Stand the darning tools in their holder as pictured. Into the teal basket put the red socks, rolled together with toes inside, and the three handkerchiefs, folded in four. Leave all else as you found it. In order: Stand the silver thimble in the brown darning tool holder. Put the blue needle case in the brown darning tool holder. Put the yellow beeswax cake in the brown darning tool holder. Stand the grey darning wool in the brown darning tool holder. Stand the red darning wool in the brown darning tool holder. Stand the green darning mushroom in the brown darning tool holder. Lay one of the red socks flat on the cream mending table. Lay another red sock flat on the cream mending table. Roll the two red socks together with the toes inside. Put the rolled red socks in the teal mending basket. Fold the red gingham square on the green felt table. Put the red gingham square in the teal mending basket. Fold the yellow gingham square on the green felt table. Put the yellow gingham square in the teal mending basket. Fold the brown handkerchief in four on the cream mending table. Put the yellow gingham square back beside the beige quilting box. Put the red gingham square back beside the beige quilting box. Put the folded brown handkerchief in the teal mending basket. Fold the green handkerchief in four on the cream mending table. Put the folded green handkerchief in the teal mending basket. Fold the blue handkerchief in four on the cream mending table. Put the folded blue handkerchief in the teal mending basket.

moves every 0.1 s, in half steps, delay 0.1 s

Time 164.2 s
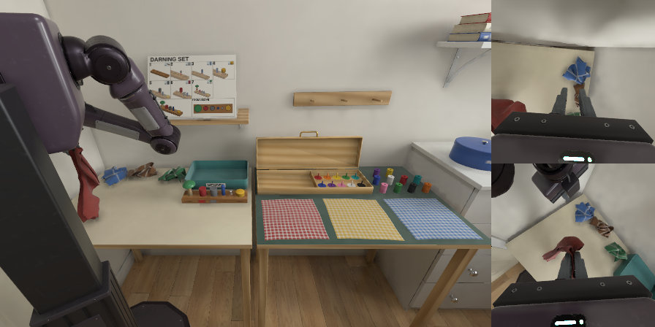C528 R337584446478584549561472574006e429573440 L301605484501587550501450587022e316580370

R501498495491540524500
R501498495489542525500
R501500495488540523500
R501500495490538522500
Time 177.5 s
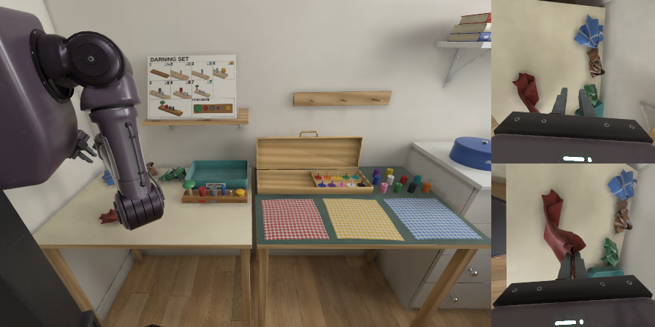C528 R385613449481591537480459589005e440580355 L336605465511587549518450585022e329580351

R505472553533502497500e499500503
R502470547534502499500e499500498
R500468547533500501500
R498466543532498502500
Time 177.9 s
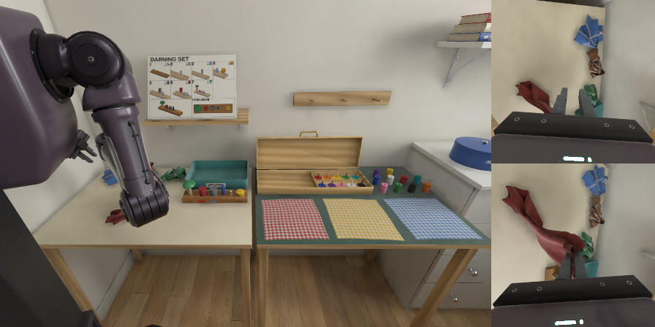C528 R386607462484579559481439577005e442580356 L336605465511587549518450585022e329580351

R496464540532496502500
R493464535531494505500
R491462531531494505500
R488462528529492506500
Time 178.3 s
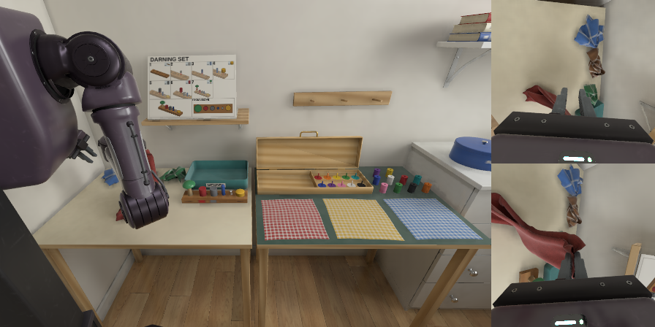C528 R385600471480563575480423560005e442579355 L336605465511587549518450585022e329580351

R485462523527490507500
R485462518526488508500
R485464514527488510500e516496500
R483466510525486511500e516496500
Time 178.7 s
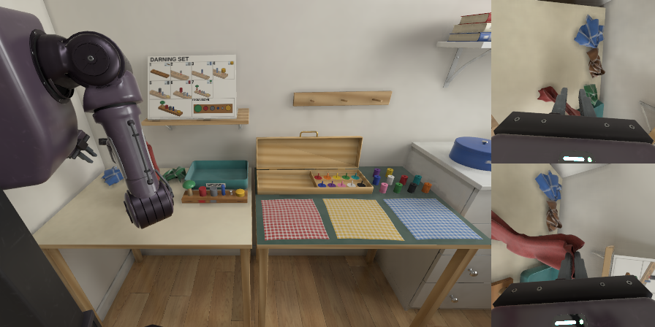C528 R383592477472546584481411542005e446579355 L336605465511587549518450585022e329580351

R481466507522484510500
R479468501519482509500
R482470497519482509500
R482472492518482510500
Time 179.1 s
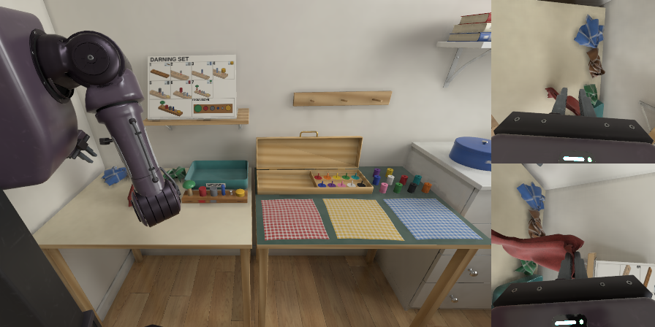C528 R378585479459529587484404525005e450578355 L336605465511587549518450585022e329580351

R481474488516480511500
R484476484515478510500
R485478483513478511500
R486480480511476510500
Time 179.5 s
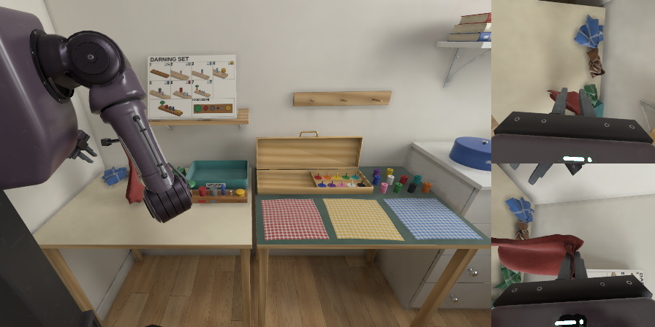C528 R375580477445515582489401511005e457576357 L336605465511587549518450585022e329580351

R487482478510476508500
R489484474508476509500
R490486471508474509500
R493488469505472509500
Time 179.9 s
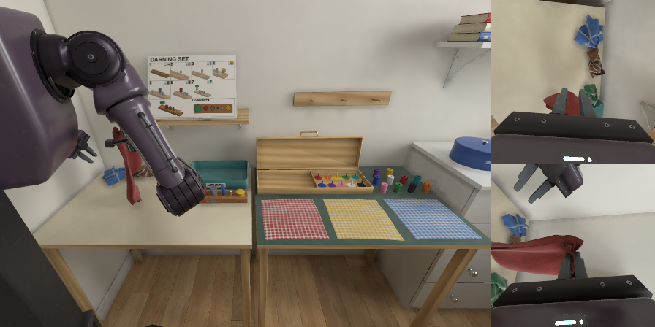C528 R372576472430505572495400503005e464574360 L336605465511587549518450585022e329580351

R496492470501474506500
R499496479502484503500
R499498491501494502500
hold
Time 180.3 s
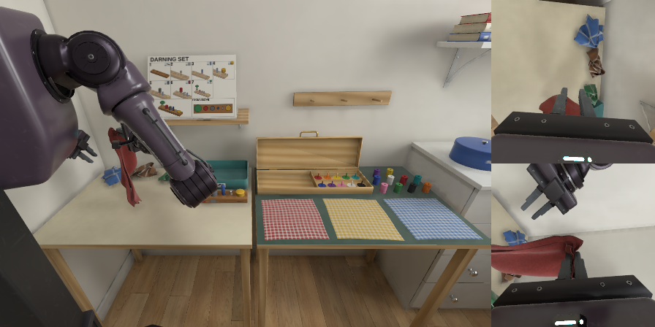C528 R371575467419500559500400500005e470570363 L336605465511587549518450585022e329580351

hold
hold
hold
R498496497
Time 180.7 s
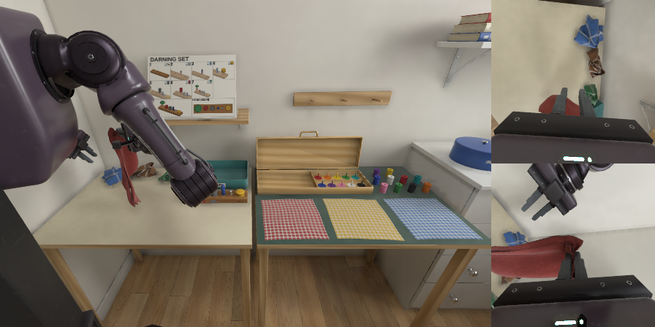C528 R371575467419500558500400501005e470570363 L336605465511587549518450585022e329580351

hold
hold
hold
hold
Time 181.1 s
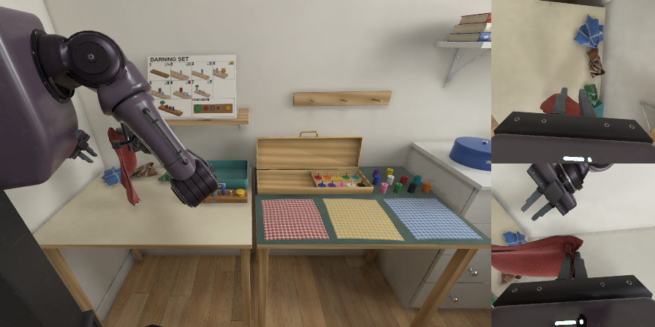C528 R371574467419500558500400501005e470570363 L336605465511587549518450585022e329580351

R498498497
hold
hold
hold
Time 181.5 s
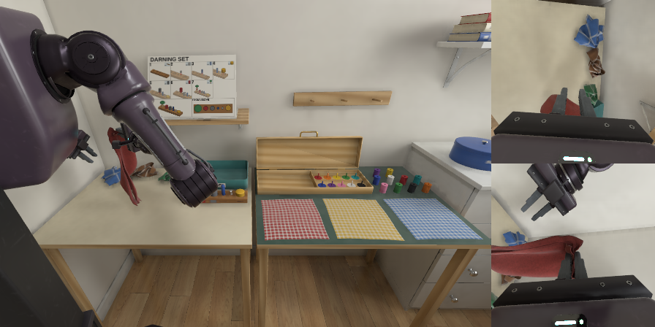C528 R371574467419500558500400501005e470570363 L336605465511587549518450585022e329580351

hold
hold
hold
hold
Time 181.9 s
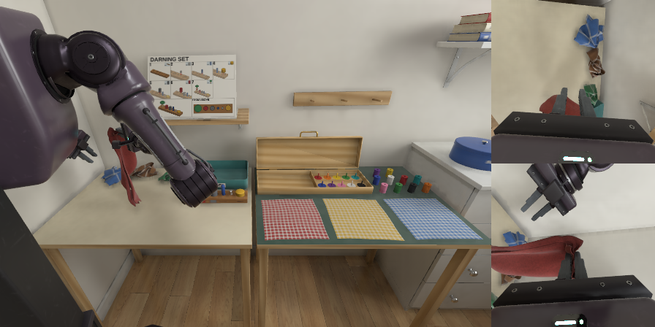C528 R371574467419500558500400501005e470570363 L336605465511587549518450585022e329580351

hold
hold
hold
hold
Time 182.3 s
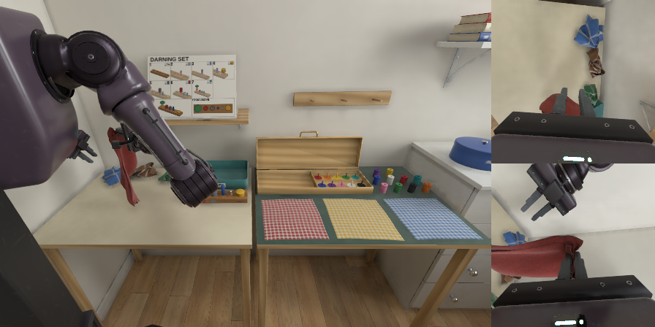C528 R371574467419500558500400501005e470570363 L336605465511587549518450585022e329580351

hold
hold
hold
hold
hold
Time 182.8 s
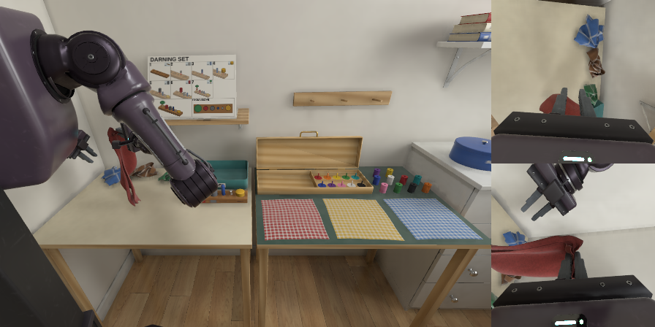C528 R371574467419500558500400501005e470570363 L336605465511587549518450585022e329580351

hold
hold
hold
hold
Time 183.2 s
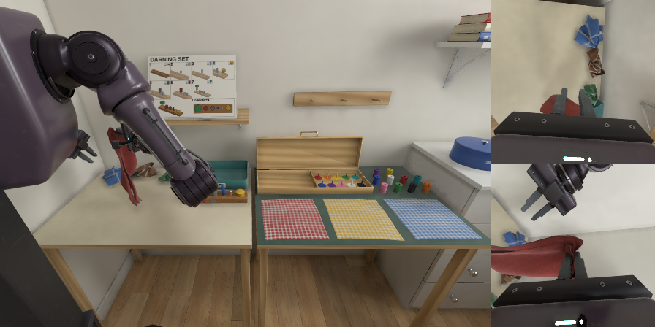C528 R371574467419500558500400501005e470570363 L336605465511587549518450585022e329580351

hold
hold
hold
hold
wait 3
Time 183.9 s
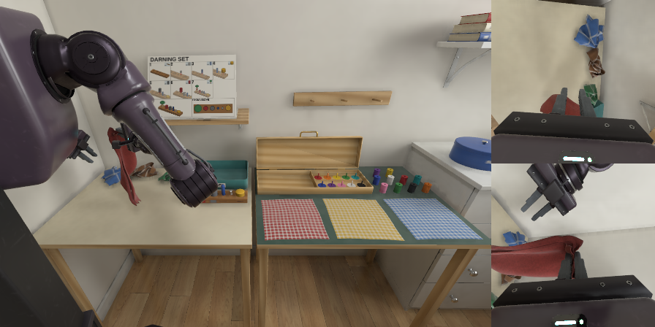C528 R371574467419500558500400501005e470570363 L336605465511587549518450585022e329580351

hold
hold
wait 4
L498500497501502502500
L501500497501504502500
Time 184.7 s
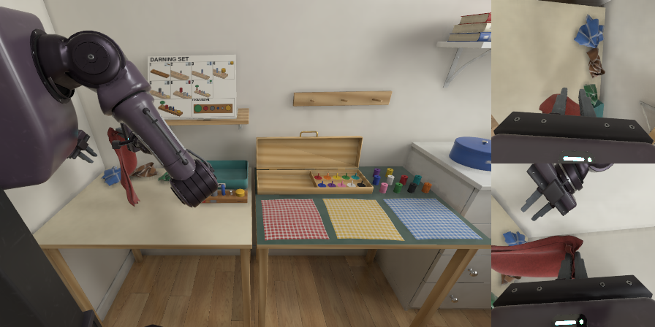C528 R371574467419500558500400501005e470570363 L336605465511587549518450585022e329580351

L502502499502508503500
L502502499504512507500
L503504498505516509500e498500497
L503506498506518510500
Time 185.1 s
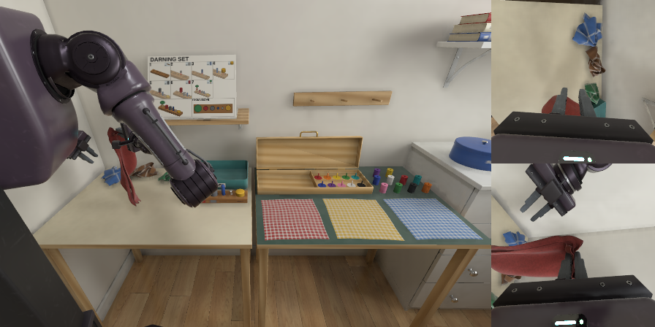C528 R371574467419500558500400501005e470570363 L336606466511586550525449583022e328580351

L506508499507520512500e499502494
L506508499508524514500e500502493
L508510498509528516500e498502492
L506512499509530520500e493502492
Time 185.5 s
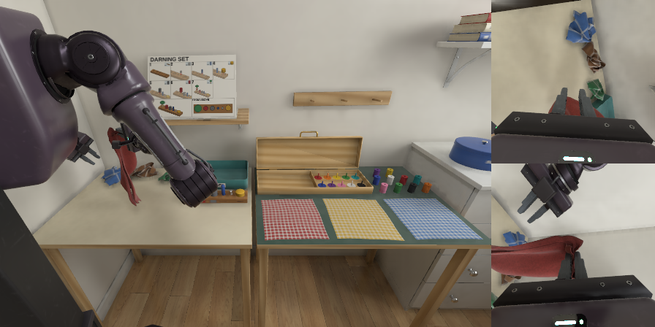C528 R371574467419500558500400501005e470570363 L338608466511585552542448575022e328580349

L506514499510534522500e493502492
L509514499511536523500e492502491
L510514497513538525500e491502489
L510516497513540530500e490502487
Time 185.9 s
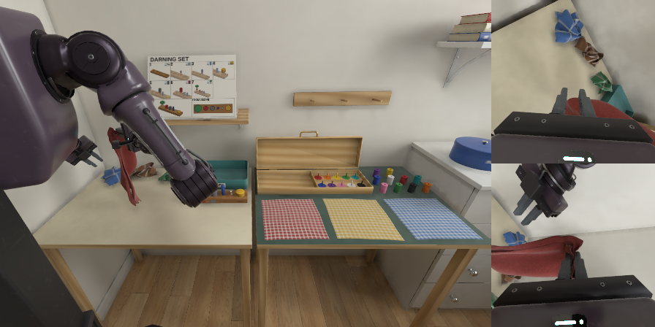C528 R371574467419500558500400501005e470571363 L339611466511582556567452557022e326581347

L509516495514542531500e490502487
L510518494515544533500e489500486
L509518495516544535500e491500484
L509520492515546537500e491502484
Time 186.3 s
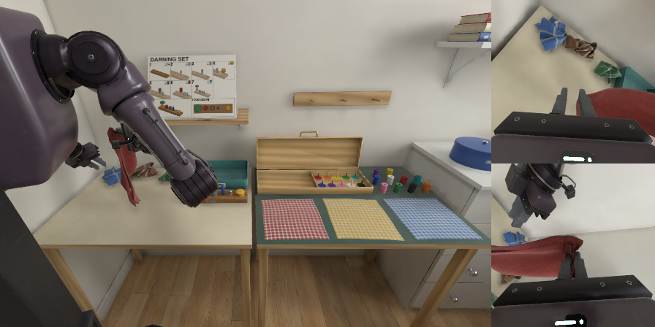C528 R371574467419500558500400501005e470570363 L342615466511579560590467527022e323581343

L510522489515546542500e488502484
L507520489516548544500e487500482
L507520489518548545500e489500481
L508522486516548546500e489500481
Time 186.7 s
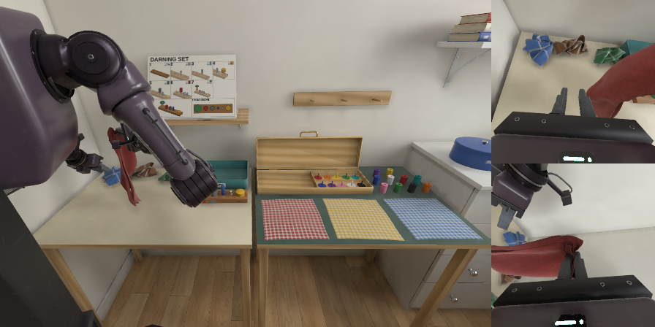C528 R371574467419500558500400501005e470570363 L344620464510575566599496490022e321581339

L509522483515548549500e489500481
L508520482516548551500e489500481
L507520480517548553500e488498479
L506520478518548554500e486498480
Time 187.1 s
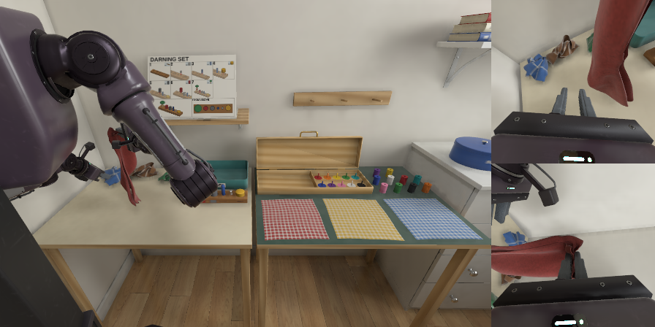C528 R371575467419500558500400501005e470571363 L346625461508570571584534457022e318581335

L506520478516546555500e487498482
L506522475515546556500e489498481
L505518474516544558500e489498481
L503516473516542558500e487496482
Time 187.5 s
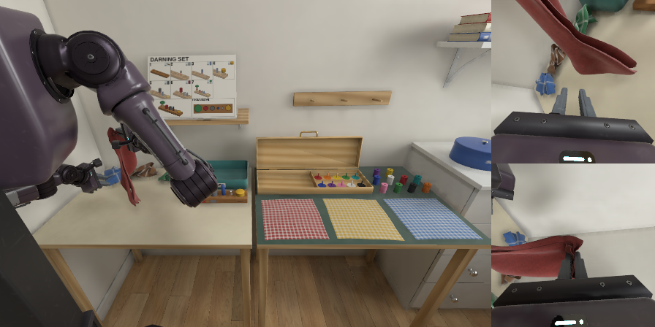C528 R371574467419500558500400501005e470570363 L347629457507564577543568440022e315581330

L504516472513542557500e487496482
L503516470513540557500e489496481
L503514470515538556500e490496483
R499498498 L502512468513536557500e490496483
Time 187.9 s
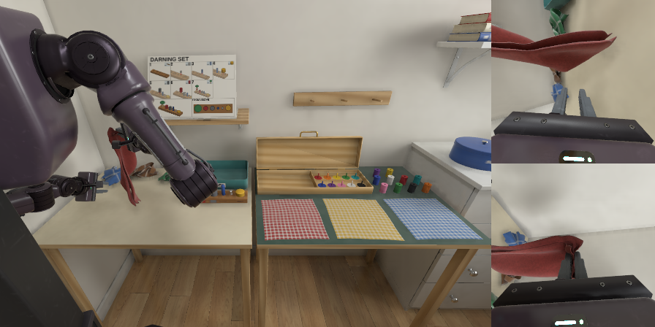C528 R371574467419500558500400501005e470571363 L348633451505558581490582443022e313580325

L504510467513534557500e490496483
L502510468512534556500e489496486
L502510468512532551500e489494486
L503508470511528549500e492496486
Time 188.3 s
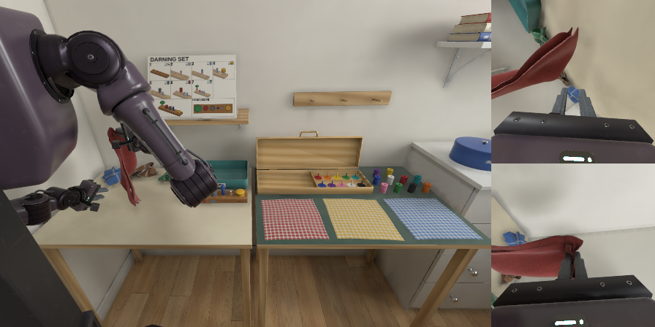C528 R371574467419500558500400501005e470571364 L349636445504552586443572460022e310579321

L502506471511526549500e493496488
L502504471510524545500e491496489
L502504471508522542500e491494489
L503504473507520540500e494496490
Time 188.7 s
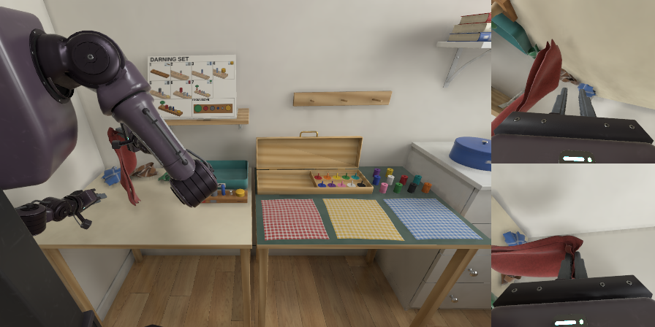C528 R371574467419500558500400501005e470571364 L350637439504546589414547479022e308578318

L502502476508518537500e495496491
L500502477508516533500e495496491
L499502479506514529500e493496492
L500502481506512526500e494498494
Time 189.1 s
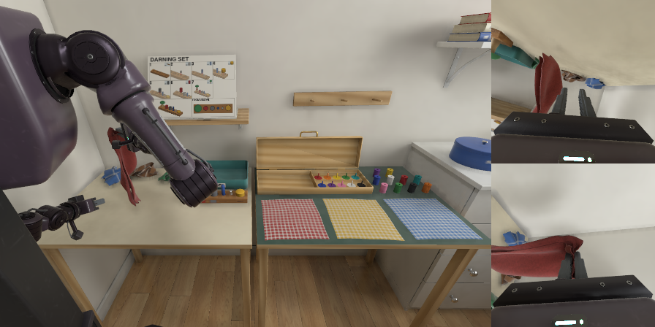C528 R371574467419500558500400501005e470570364 L350638434504542590403522494022e306577316

L503500485506510522500e497498495
L500498488503508517500e497498495
L498498489503506512500
L499500491503504510500
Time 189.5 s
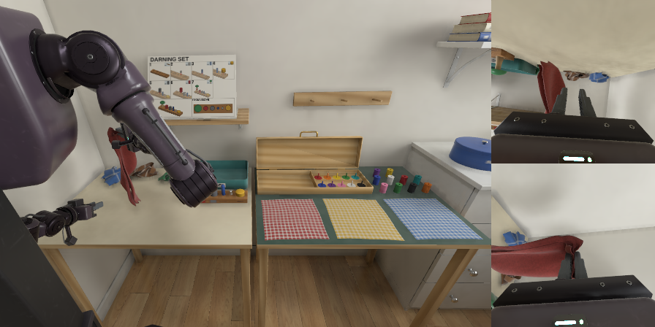C528 R371574467419500558500400501005e470571364 L350639430504540592400505503022e306576315

hold
hold
L499498498500500500500
hold
L501498497
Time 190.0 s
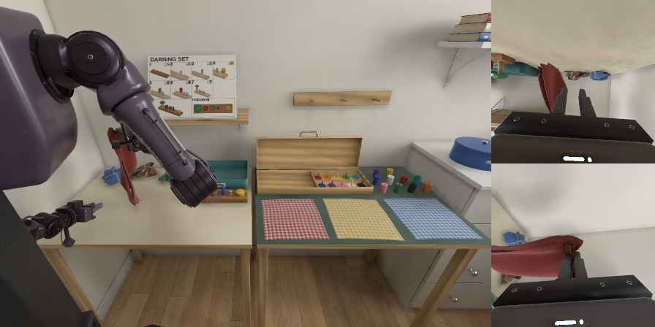C528 R371574467419500558500400501005e470571364 L350639430504539592400500504022e305576314

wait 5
R495498496 L501498497500500500539
R491496493503502501500
R485494490503504501500
R481492488500506500500
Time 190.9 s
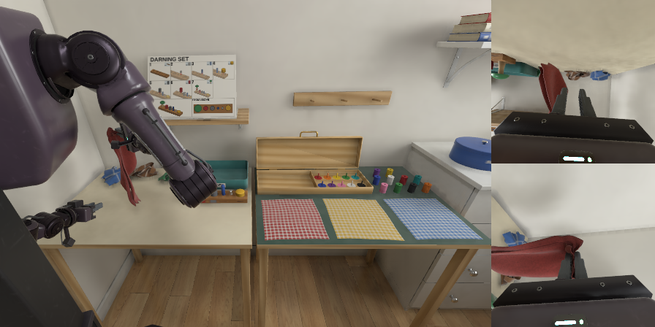C528 R370574467419500559500400500005e470571363 L351639429504539592400500504022e305576314

R476492486500506500500
R469490483500506500500
R467488483500508500500
R467490483500510500500
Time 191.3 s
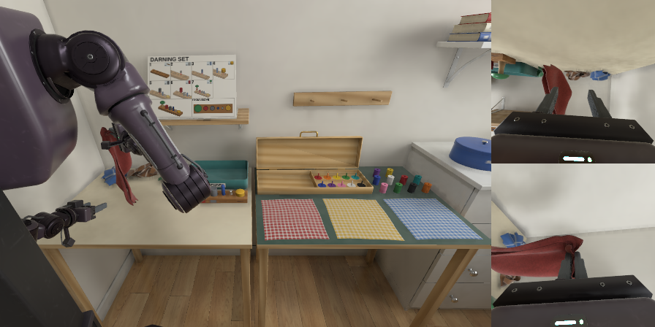C528 R365573464422500562500400500005e466573361 L351639429504539592400500504061e305576314

R467490480500508500500e463512477
R467490480501508502500
R468490482501508502500 L499500498
R470492485500508500500
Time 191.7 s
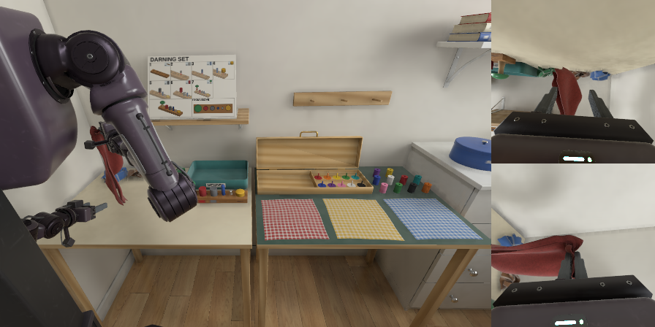C528 R358571461426500567500400500005e458575356 L350639429504539592400500504061e305576314

R476492486500506500500
R478492487500504500500
R485494490500504500500
R491494493
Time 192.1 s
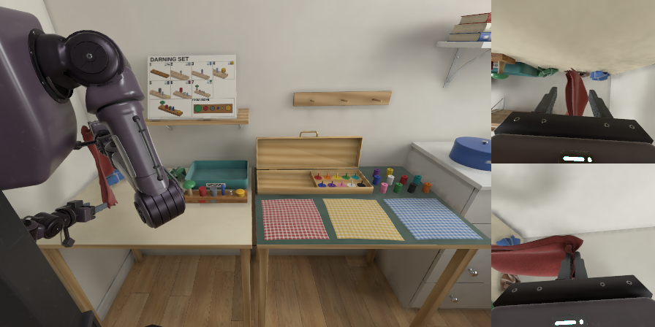C528 R352569458429500571500400501005e452577353 L350639429504539592400500504061e305576314

L501498497
hold
hold
hold
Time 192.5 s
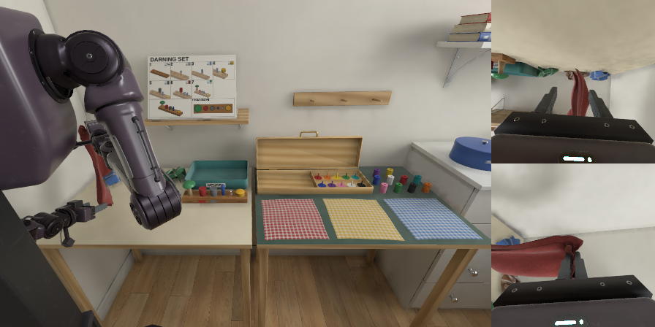C528 R350569457430501571500400501005e451577352 L350639429504539592400500504061e305576314

hold
hold
R502500496
hold
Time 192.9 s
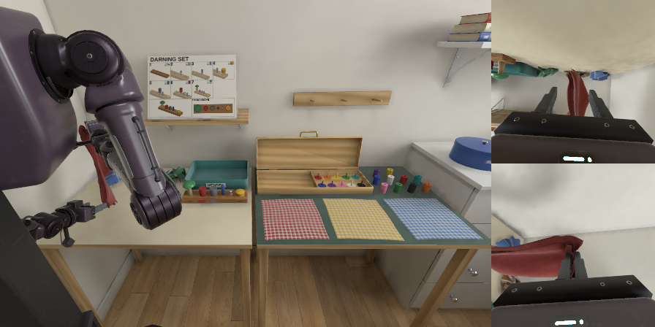C528 R350569458430501571500400501005e451577352 L350639429504539592400500504061e305576314

hold
hold
hold
hold
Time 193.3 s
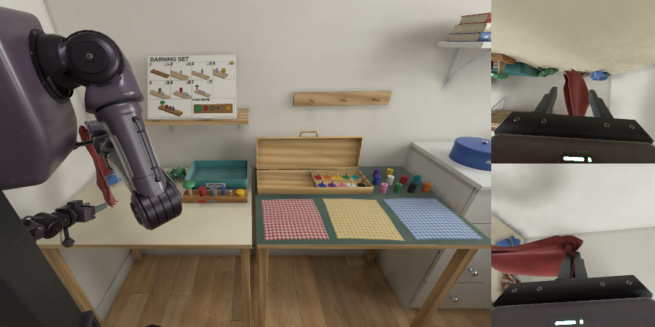C528 R351569457430501571500400501005e451577352 L350639429504539592400500504061e305576314

hold
hold
hold
hold
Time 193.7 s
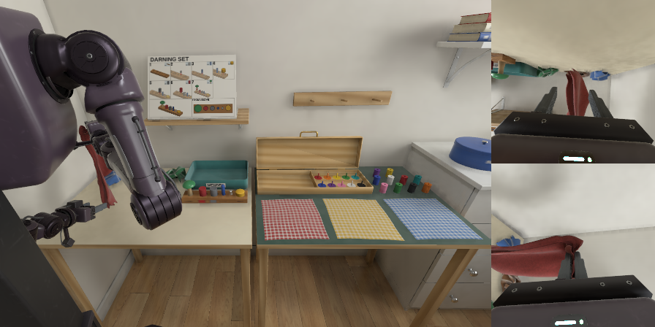C528 R351569457430501571500400501005e451577352 L350639429504539592400500504061e305576314

hold
hold
hold
hold
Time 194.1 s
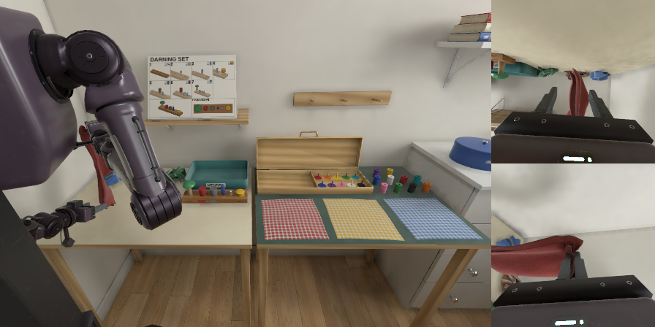C528 R351569457430501571500400501005e451577352 L350639429504539592400500504061e305576314

hold
hold
hold
hold
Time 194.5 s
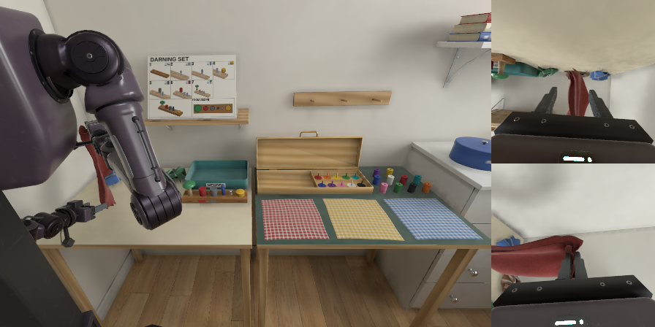C528 R351569457430501571500400501005e451577352 L350639429504539592400500504061e305576314

hold
hold
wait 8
L501500502500500500503
L504504511e499504517
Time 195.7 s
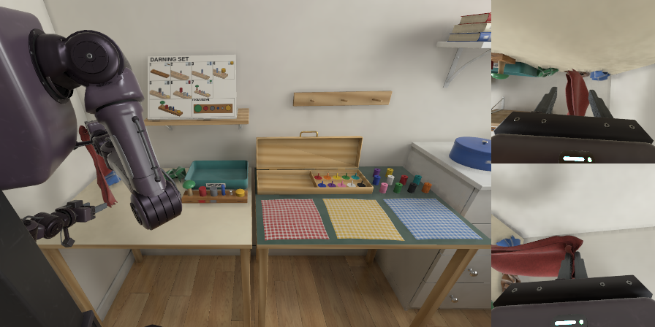C528 R351569457430501571500400501005e451577352 L350639429504539592400500504061e305576314

L507508524e499508533
L510514536e507512540
L511518542500500500493
L509518546e514510547
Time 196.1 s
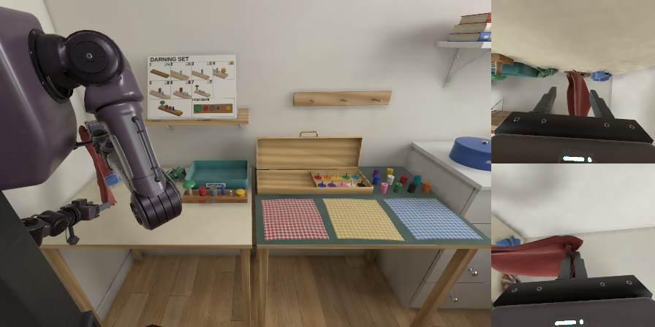C528 R351569457430501571500400501005e451577352 L351641434504539592400500504064e306578320

L507518547500500500492e509508555
L505520548
L503518545
L503514537
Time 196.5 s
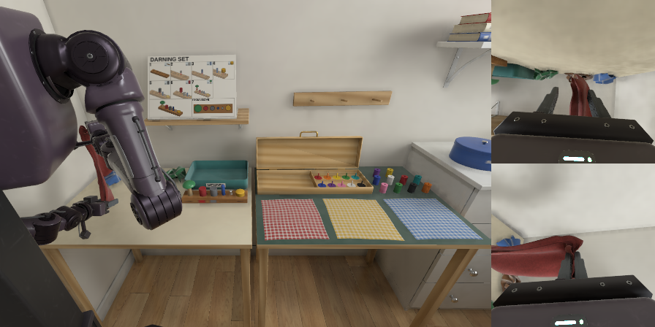C528 R351569457430501571500400501005e451577352 L353645445504539592400500504056e309580331

L503512528
R501498497 L500506516
hold
hold
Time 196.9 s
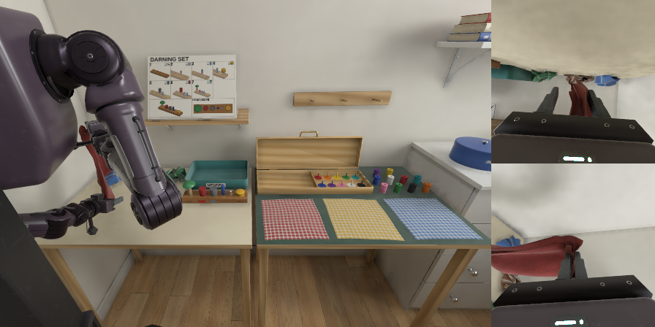C528 R351569457430501571500400501005e451577352 L354648452504539592400500504056e313581337

L500498496500500500477
hold
hold
hold
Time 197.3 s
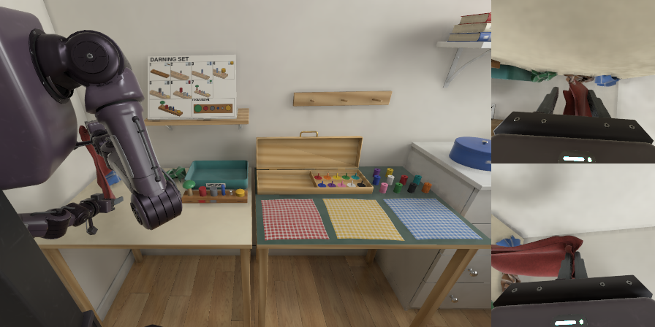C528 R351569457430501571500400501005e451577352 L353648452504539592400500504054e313581337

hold
hold
L500498500500500500484
hold
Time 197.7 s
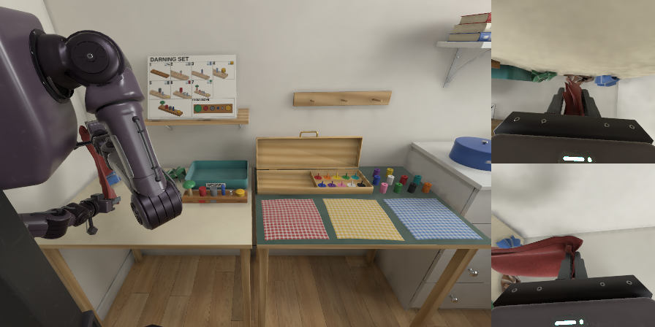C528 R351569458430501571500400501005e451577352 L353648452504539592400500504033e313581337

hold
L501500497
L501500497500500500483
hold
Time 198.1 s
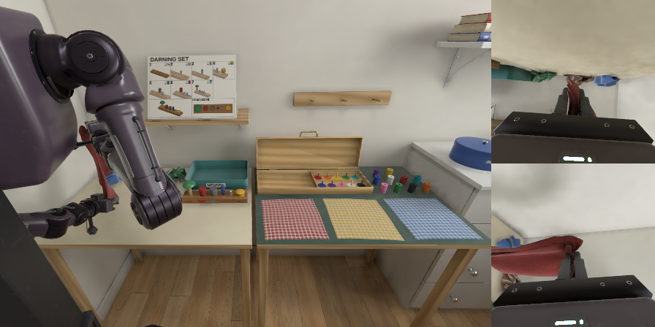C528 R351569457430501571500400501005e451577352 L353648452504539592400500504017e313581337

hold
hold
hold
hold
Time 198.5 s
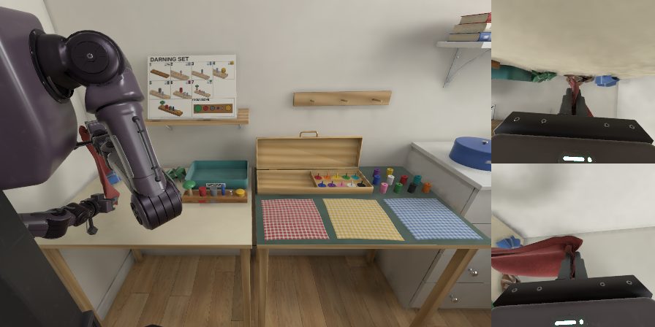C528 R351569457430501571500400501005e451577352 L353648452504539592400500504004e313581337

hold
hold
hold
hold
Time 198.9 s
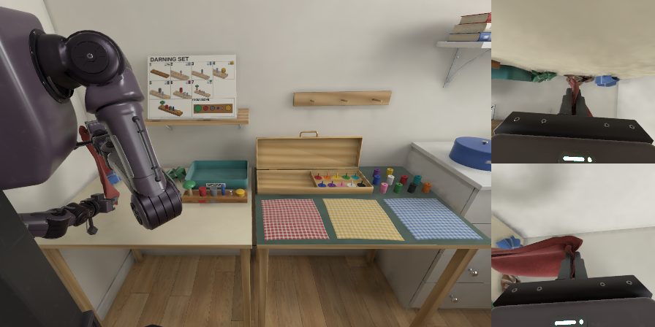C528 R351569457430501571500400501005e451577352 L353648452504539592400500505004e313581337

hold
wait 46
R502498496 L499496498501496486500
R507496496 L499494498501490474500
R514494492 L499492498501488469500
